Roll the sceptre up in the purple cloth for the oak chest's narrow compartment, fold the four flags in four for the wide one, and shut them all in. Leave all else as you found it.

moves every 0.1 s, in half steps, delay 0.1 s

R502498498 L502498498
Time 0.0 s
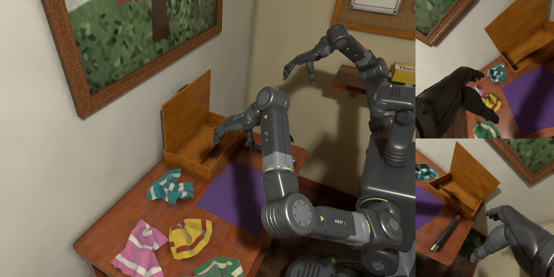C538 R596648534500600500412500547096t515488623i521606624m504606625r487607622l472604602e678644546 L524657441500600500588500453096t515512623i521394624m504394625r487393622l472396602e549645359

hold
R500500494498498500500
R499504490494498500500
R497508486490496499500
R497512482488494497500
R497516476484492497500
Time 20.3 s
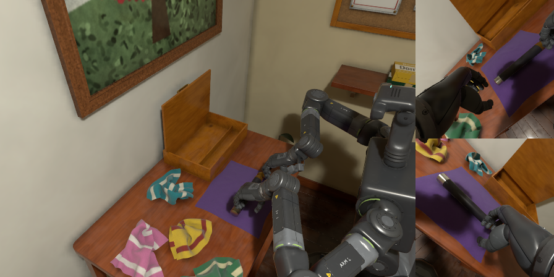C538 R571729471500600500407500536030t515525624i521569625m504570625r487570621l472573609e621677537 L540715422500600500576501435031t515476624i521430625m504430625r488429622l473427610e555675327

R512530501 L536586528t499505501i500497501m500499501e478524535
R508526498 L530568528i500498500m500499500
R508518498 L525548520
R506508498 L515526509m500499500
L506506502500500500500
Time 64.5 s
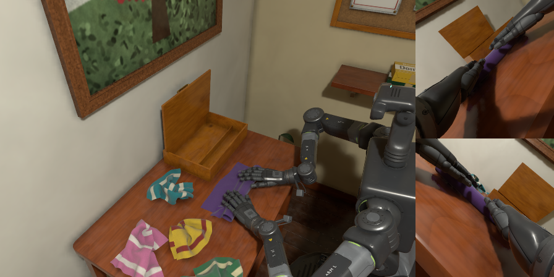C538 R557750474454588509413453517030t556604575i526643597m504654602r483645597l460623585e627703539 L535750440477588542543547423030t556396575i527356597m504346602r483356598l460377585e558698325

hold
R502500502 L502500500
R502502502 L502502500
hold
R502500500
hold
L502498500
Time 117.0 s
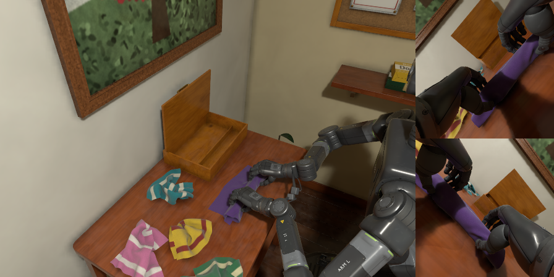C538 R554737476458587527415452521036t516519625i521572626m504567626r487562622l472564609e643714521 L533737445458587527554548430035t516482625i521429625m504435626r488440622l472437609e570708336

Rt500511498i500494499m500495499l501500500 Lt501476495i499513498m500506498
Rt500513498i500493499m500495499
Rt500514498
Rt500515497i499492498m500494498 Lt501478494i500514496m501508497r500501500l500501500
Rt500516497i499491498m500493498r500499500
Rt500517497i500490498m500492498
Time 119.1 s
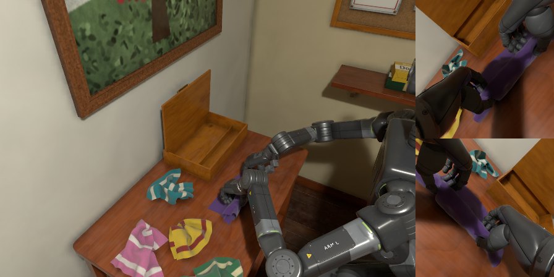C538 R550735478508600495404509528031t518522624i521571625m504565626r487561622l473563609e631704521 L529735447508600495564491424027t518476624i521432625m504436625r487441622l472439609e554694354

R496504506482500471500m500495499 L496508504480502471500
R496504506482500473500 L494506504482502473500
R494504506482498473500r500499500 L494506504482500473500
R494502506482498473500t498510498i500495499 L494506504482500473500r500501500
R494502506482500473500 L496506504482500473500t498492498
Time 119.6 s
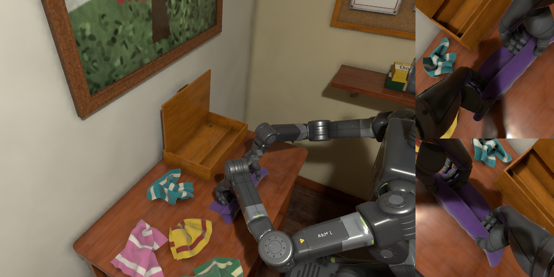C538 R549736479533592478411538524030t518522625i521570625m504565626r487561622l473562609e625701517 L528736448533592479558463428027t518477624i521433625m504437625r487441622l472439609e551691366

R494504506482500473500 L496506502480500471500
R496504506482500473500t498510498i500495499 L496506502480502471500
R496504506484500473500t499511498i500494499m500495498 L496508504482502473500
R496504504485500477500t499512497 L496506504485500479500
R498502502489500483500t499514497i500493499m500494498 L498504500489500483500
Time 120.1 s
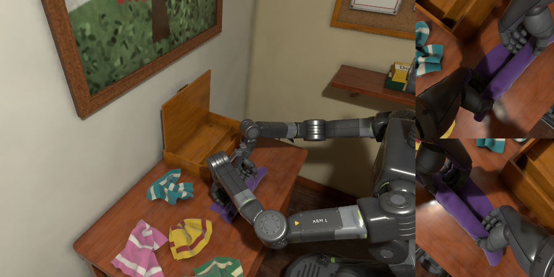C538 R548737480555576464423562515029t517522625i521569625m504564626r487560622l473562609e617696511 L527736449554576464545438436026t518477624i521433625m504438625r487442622l472439609e550688382

R500500500495500492500t499515497l500499500 L500502498493500490500
Rt499516496i500492498
Rt499517496i499491498m501494498r500499500
Rt499518496m501493498
Rt499519495i500490498
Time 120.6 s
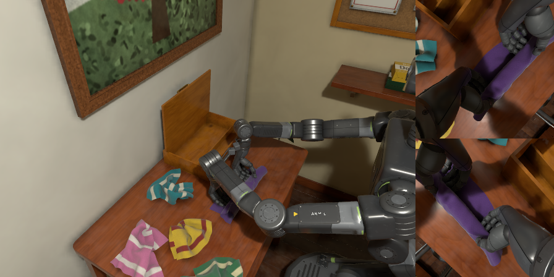C538 R547737480560569461429569512028t517523624i521568625m503563626r487560622l473561609e613693507 L526737449561569460539430440026t518477624i521434625m504438625r487442622l472439609e550686389

Rt499517496i500492498m500495498r500501500l499501501 Lt498493499i500503499m500501500r500498500l500499500
Rt498506498i500500499m500504499r500510501l499509501 Lt497500500i500496500m500493501r500490501l500491501
R504498500t498493500i500510500m500513500r500520500l499516501 L504498500502500502500t497509500i500488500m500483500r500484501l499484501
R504496500t498488500i500514500m501515500r500517500l500520500 L504496500t497512500i500485500m500485500r500482500l500479500
R502496500500500502500t498485500i500514500m500515500l500515499 Lt499512500i500488500m500486500
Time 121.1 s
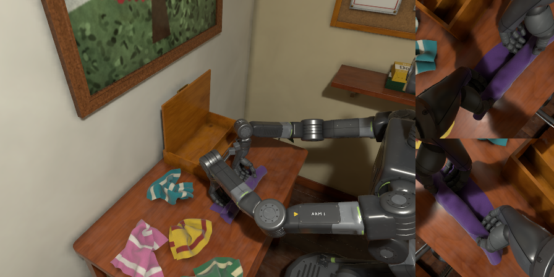C538 R547737480560569461429569512031t517524624i521571625m504567625r487568623l472569610e613693508 L527737449560569460540431440032t516478624i521430625m504432626r487433623l472431610e550686388

R502494500t499491500i500507500m500510500r500509499l501509499 L502494500t500506500m500491500r500490499l501491499
R502496500t500497500m500508500 L502494500502500502500t500502500m500491500
R502496500i500499500m500507500 Lr500495500
R502498500500500502500m500506500 Lm500495500r500497500
Rr500503500 Lr500497500
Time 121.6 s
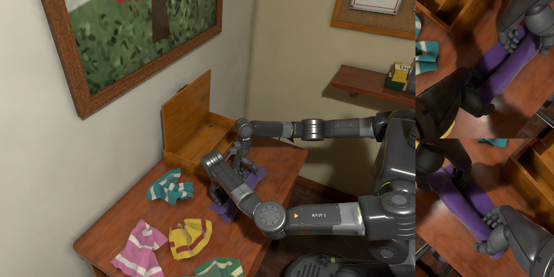C538 R547736480560570461428568512057t515511624i521583625m504582625r487582621l472585609e614693508 L527736449559571461541432439056t515489624i521418625m504418625r487418622l472415609e550686387

Lm499496500
hold
R500500500r500502501 Lr500497500
hold
Lm500497501
R502500500502500500500r500503500
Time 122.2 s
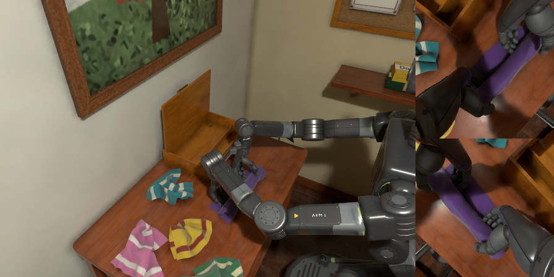C538 R547736480559571461427568512057t515511624i521583625m504583625r488582622l472585609e614693508 L527736449559571461541432439057t515489624i521418625m504417625r488417622l472415609e550686387

R502496498504500504500 L502496500504500506500m500498501
R504492498507500512500 L502492498507500512500
R506486498513498521500e522508529 L504486496513500521500r500499500e493502449
R508482496518498527500m500498500r500499500 L506482496516500527500m500501500r500502500
R508480496520500529500m500497500r500498500 L508480495520500529500m500502499
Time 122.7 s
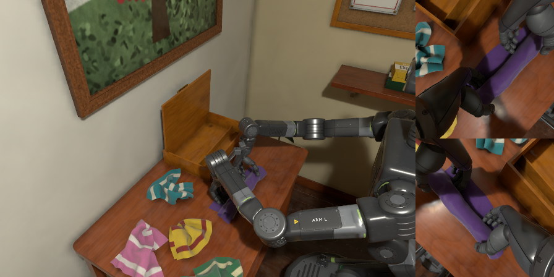C538 R547735480551579467420558517058t515511624i521583625m504586625r487585622l472585609e617695512 L526735449550579466548442435057t515489624i521418625m504415626r488415622l472415609e549687381

R508484496518500529500m500497500 L508482496520500529500
R508490496518500529500 L508490496520500529500m500502500
R508496495518500529500 L510496497518500529500
R510498495518500529500 L510498495518500529500
R510496495518500529500 L510496495520500529500
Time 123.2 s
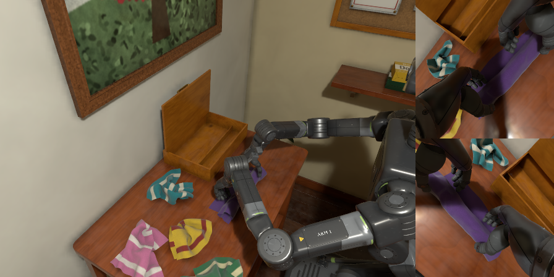C538 R548733480527595483408531525057t515511624i521583625m504583625r488583622l472585609e624699519 L527733448526595482560469426056t515489624i521418625m504418625r488417622l472415609e550690365

R512498495518500529500 L512498493520500529500
R510498495520500529500 L512498493518500529500
R510500495520500529500 L510498495518500529500
R510498495518500529500 L510498495518500529500
R512500495518500529500 L510500495520500529500
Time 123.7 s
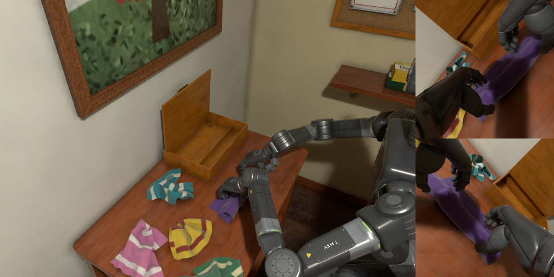C538 R549733479500600500404500528057t515511624i521583625m504583625r488583622l472585609e631703522 L529732447499600499565500424056t515489624i521418625m504418626r488417622l472415609e554693352

R510502495518500531500 L510502495520500529500e521514459
R510508495520500529500e522516505 L510506495518500529500e524518463
R510512495520500529500e522516501 L510512497518500529500
R508516496520500529500e524522499 L508516496520500529500
R508518496518500529500e524524495 L508518496518500529500
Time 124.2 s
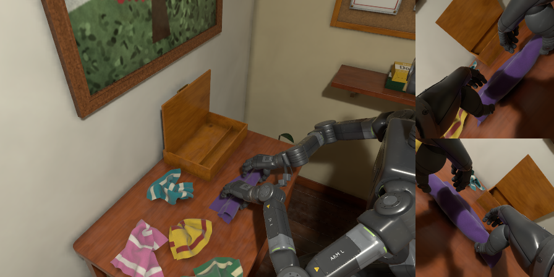C538 R551734478473595518408469525057t515511624i521583625m504583625r488583622l472585609e637707523 L530734447473595517560531426056t515489624i521418625m504418626r488417622l472415609e560699342

R508514496515500523500 L508514496514500525500
R506510498511500517500 L506510498511500519500
R504506498505500510500 L504504498507500510500
L502500500
hold
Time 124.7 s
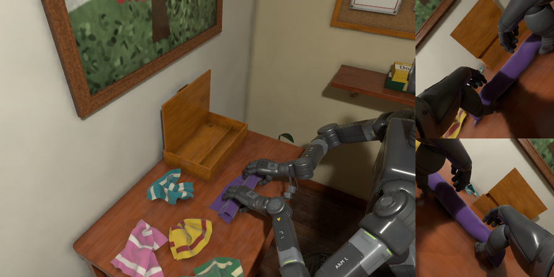C538 R551737478458587527415452521057t515511624i521583625m504583625r488583622l472585609e642712522 L530737446458587527554548431056t515489624i521418625m504418626r488417622l472415609e568706337

hold
Rt500505500i500495500m500495500r500495500l500496500 Lt500495500i500505500m500505500r500505500l500504500
hold
Ri500495500m500495500r500495500l500496500 Lt500495500i500505500m500505500r500505500l500504500
Rt500504500i500495500m500495500r500495500l500496500 Lt500496500i500505500m500506500r500505500l500504500
Rt500504500i500495500m500495500r500495500l500496500 Lt500496500i500505500m500505500r500505500l500504500
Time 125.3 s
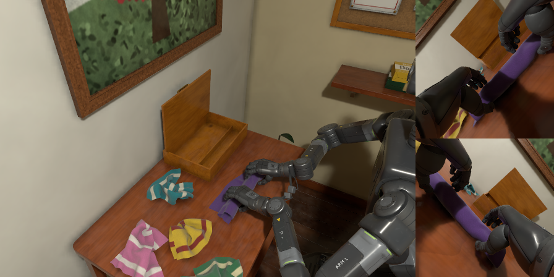C538 R551737478458587527415452521048t515515625i521578625m504578625r488578622l472581609e642712522 L530737446458587527554548431047t515485624i521422625m504422626r488422622l472419609e568706337

Rt500504500i500495500m500495500r500495500l500496500 Lt500496500i500505500m500506500r500505500l500504500
Rt500504500i500495500m500495500r500495500l500496500 Lt500496500i500505500m500506500r500505500l500504500
Rt500504500i500495500m500495500r500495500l500496500 Lt500496500i500505500m500506500r500505500l500504500
Rt500504500i500494500m500495500r500495500l500496500 Lt500496500i500505500m500506500r500505500l500504500
Rt499505500m500495500r500495500l500496500 Lt500495500i500506500m500506500r500505500l500504500
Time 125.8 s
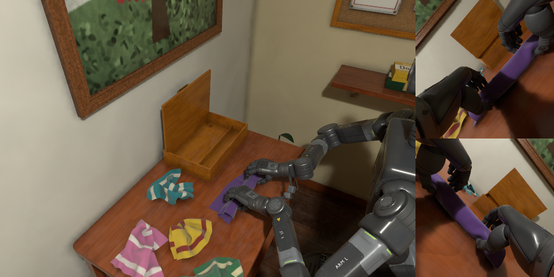C538 R551737478458587527415452521038t516520625i521574626m504571625r488571622l472575609e642712522 L530737446458587527554548431036t515480624i521426626m504431626r488429622l472425609e568706337

Rt499506500i500498500m500495500r500495500l500495500 Li500502500m500506500r500505500l500505500
Rt500507499m500494499r500495500l500495500 Lt500497500m500507499r500505500l500505500
Rt500502499m500493499r500495500l500495500 Lt500493499i500506499m500504498r500505500l500508500
Rt500510498i500492498m500496498r500498500l500495500 Lt501485497i500510498m500507497
Rt501518496i500488498m500494498 Lt501477495i500514497m501509497
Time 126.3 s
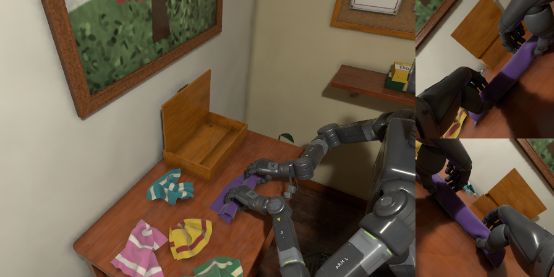C538 R551737478458587527415452521036t515520625i521574626m504569626r488563622l472568609e642712522 L530737447458586527554548431035t515480625i521428626m504433627r488437622l472433610e568706337

Rt501525494i500485497m500493497 Lt501477494i499514497m501509497r500501500
Ri500486497 Lt501479495i499513497m501508497
Lt500483496i499512497m500508497r500501500
Lt499489498i500509498m500506498
Lt499492499i500507499
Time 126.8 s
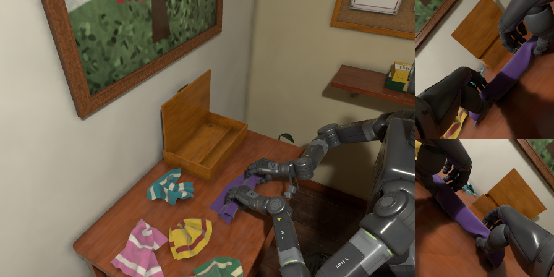C538 R551737478458587527415452521033t516523625i521573626m503568626r488563622l472564609e642712522 L530736446458586527554548431031t517477624i520429626m504433626r488439622l472437609e568706337

hold
R500502502500498498500 L500504502498500498500
R498502504496498492500 L498504502494500494500
R496502506493500486500 L496502504491500487500t499491498l500501500
R492500507487500479500 L492502505487502479500
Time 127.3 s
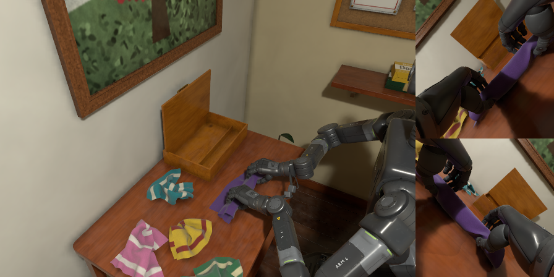C538 R551736478460588526414454522033t517523625i521574626m503568626r488563622l472564609e641712522 L530736446459588526555546430032t517478625i520429626m504434626r488440622l472437609e567705338

R490498507484500475500 L490500507484502475500
R489498509482498471500m501493498 L490500507480500473500i500507499
R489500509482498471500 L490500507480500471500
R489500509482500471500t500517495i500488497m501494498 L490500507480500471500
R492502507482500471500t499511497i500491498m500496499e476478503 L492500505480500471500t499489498i500507499
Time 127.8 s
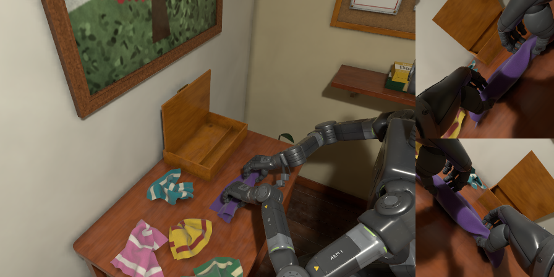C538 R549736479480597513406477526031t517524624i521573626m504568625r488563622l472564609e637708523 L528736448479597513562523425031t517479625i520430626m504435626r488440622l472438609e559699344

R494502508482500471500t499507498i500493499m500497499 L492500505482500473500
R494502508482498471500 L494500506482500471500t499488498i500508499m500505499e476476537
R494502506482498471500 L494500504480500471500t499486497i500509498
R494502506482500471500 L494502504480502473500t499485497m500506498
R496502506482500471500 L494502506482502473500t499484497i500510498r500501500
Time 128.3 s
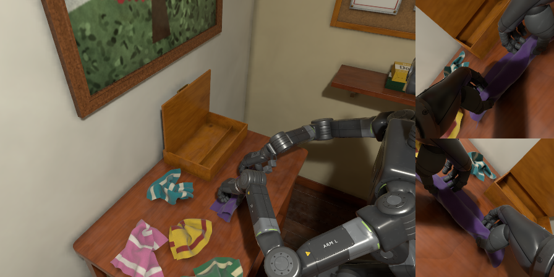C538 R547735480505600497404505528032t517523624i521573626m504568625r488563622l472564609e631702522 L527735449505600496565494424031t517478625i520430626m504435626r488440622l472438609e553693354

R496502506482500473500t499509499 L494502506482500473500t500483496i500511498m501506498
R496504506482500473500t499510498i500492499m500496499 L492502505482500473500t500482496m501507498
R494504508482498471500t499511498 L494502506482500473500t500480495i500512497
R494504506482498471500t499512497i500491498 L494502506482500473500t500479495i500513497m500507498l501501500
R494502506482500473500t499514497m501496499 L494502506482500473500t499481496i500511498
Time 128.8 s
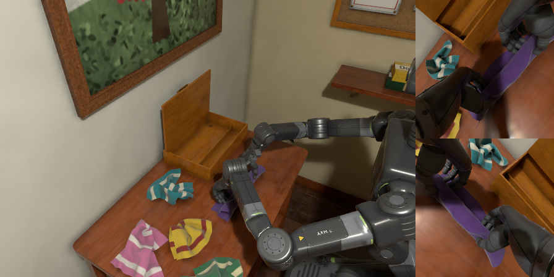C538 R546736481530593480409534525032t517523624i521573626m504567625r488563622l472564609e624699518 L525736450530593480559466427029t517478625i520430626m504436626r488440622l472438609e550689367

R494504506482500473500t499515497i499490498 L494502506482500473500t498488497i500508498m500505498
R494504506484500473500m500496499 L494504504484500473500t498488498m500505499r500501500
R496504504484500475500t499509498i500493499m500497499 L494504504484500473500t498487497i500509498l500501500
R496506504484500475500i500494499 L494504504484500475500t499485497
R498504504485498479500 L496504504487502481500t498486497
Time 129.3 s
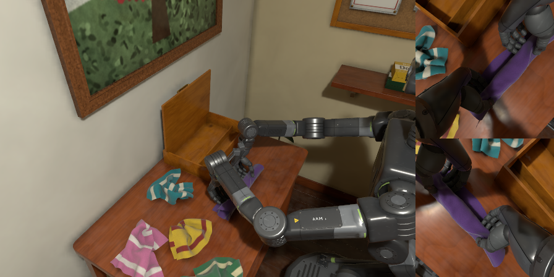C538 R544736482552579466421559517031t517523624i521572625m504567625r488563622l472564609e615693511 L524736451552578466547440435028t517478625i520432625m504437626r488441622l473439609e549686384

R500502502491498485500t499511498 L500502502491502487500t498487498i500507499
R502500502496500494500t499512498i500493499 L502500500494500494500t498486497
Rt499513498i500492499 Lt499484496i500509498m501505498r500501500
Rt499514497m500496499 Lt499483496i500510498m501506498l500501500
Rt499515496i500491498 Lt498489498i500507499m500504499
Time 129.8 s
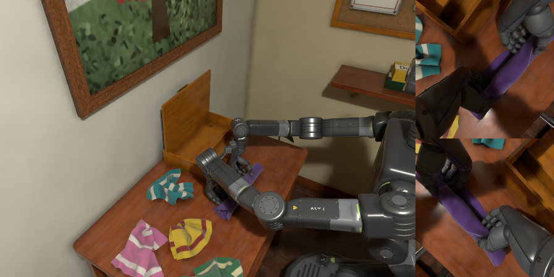C538 R544737483561569461429569512031t517523625i521571626m504566625r488563622l472564609e611690506 L523737451560569460540431440027t517477625i520432626m504437626r488442622l473440609e550683393

Rt499516496 Lm500504499
Rt499512498i500493499m500499500r500502500l500503500 Lt498492498i500503499m500500499r500497501l499497500
Rt498501500i500502500m500507501r500511500l500511501 Lt498501499i500494499m500490500r499486501l499488501
R502498498t498490500i500509500m500515500r500514500l501514500 L504496498t498510500i501486500m500482500r500481500l500482501
R502496498500500502500t498487500i500511500m500515500r500517500l500516500 Lt498512500i500485500m500482500r500479499l500484500
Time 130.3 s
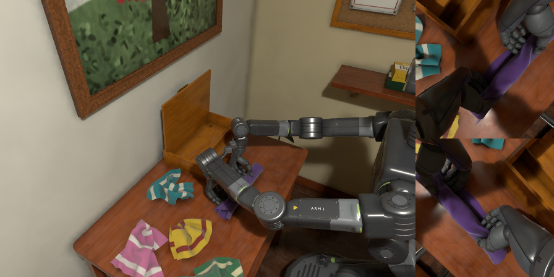C538 R544737483561569461429569512031t517523625i521572626m504567625r488566622l472568610e611689506 L523737451560569460540431440027t517477624i521432626m504436625r488438622l472437610e550683393

Rt498487500i500510500l500511499 L502494500502500502500t499511500m500488500l501487499
R502496500502500502500t499494500m500508501 L502494500t500505500m500491500l501490499
R502496500i500501500m500506501r500504500 L502496500i500499500m500493500r500495500
Rm500506500r500504500 Lm500494500r500496500
hold
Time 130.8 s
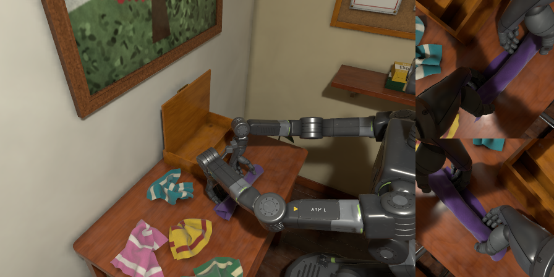C538 R544736482560570461428568513057t515511625i521583626m504581625r488581622l472585609e611690507 L523736451559570461540432439056t515489625i521417626m504419625r488419621l473415610e550684392

R502498502500500502500
Lm500496500r500497500
hold
hold
R502498500502500504500 L502496500504500506500
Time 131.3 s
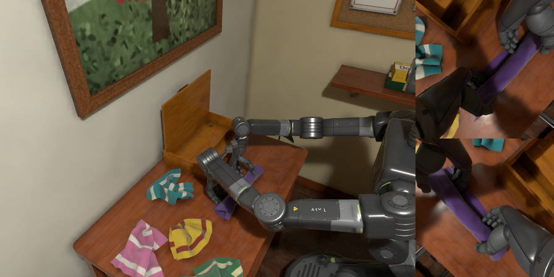C538 R544736482559571461427568513057t515511625i521583626m504583625r488583622l472585609e611690507 L523736451559570461541432439057t515489625i521417626m504417625r488417621l473415609e550683392

R502494498505500510500r500501499 L502492500507500510500r499497501
R504488498513500519500m501503501 L504488498513500519500
R506482498516500525500m500500501r500499500e528510536 L506482496516500525500m500501500r500501500e492502437
R508480496518500529500m500498500 L508480496518500529500m500503500r500503500
R510482495518500529500m500497500 L508482496520500529500
